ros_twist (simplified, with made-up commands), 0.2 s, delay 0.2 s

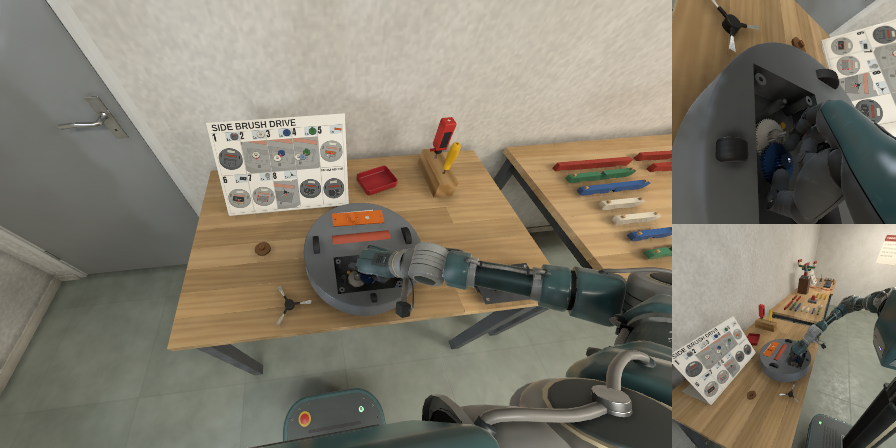R 419 -145 828, 19 -3 -98, 50 86 7, 12, tips 17 28 106, 17 66 108, 6 44 73, -10 40 63, -22 40 57. Base. Camera 125 -15 1491, 58 -8 -81, -14 -99 0

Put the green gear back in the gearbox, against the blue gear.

twist: {linear: {x: 0.007, y: -0.035, z: 0.150}, angular: {x: 0.00, y: 0.00, z: 0.00}}
gripper: {position: 0.012}
thumb: {thumb_x: 0.000, thumb_y: 0.000, thumb_z: 0.000}
index: {index_x: 0.000, index_y: 0.000, index_z: 0.000}
middle: {middle_x: 0.000, middle_y: 0.000, middle_z: 0.000}
ring: {ring_x: 0.000, ring_y: 0.001, ring_z: 0.006}
little: {little_x: 0.000, little_y: 0.000, little_z: 0.000}
cmd_vel: {linear: {x: 0.000, y: 0.000}, angular: {z: 0.00}}
